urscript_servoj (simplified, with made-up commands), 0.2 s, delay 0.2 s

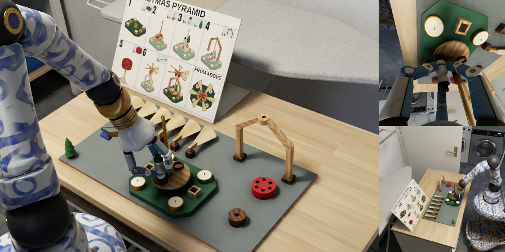R joints -51 16 -43 136 -23 29 56, 400 -25 98, 15 -35 -93, 87 -40 29, 21, tips 0 -18 146, 15 9 146, -16 9 146. Torso joints 503. Base. Camera -375 -594 959, 67 41 -61, 47 -88 -8
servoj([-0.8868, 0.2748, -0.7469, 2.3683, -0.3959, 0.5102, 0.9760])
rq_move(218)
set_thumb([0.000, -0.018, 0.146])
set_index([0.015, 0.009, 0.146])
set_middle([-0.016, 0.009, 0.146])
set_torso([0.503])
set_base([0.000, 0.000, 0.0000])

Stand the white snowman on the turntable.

servoj([-0.8475, 0.3327, -0.7179, 2.3632, -0.3522, 0.4648, 0.9601])
rq_move(245)
set_thumb([0.000, -0.010, 0.143])
set_index([0.006, 0.004, 0.142])
set_middle([-0.007, 0.004, 0.141])
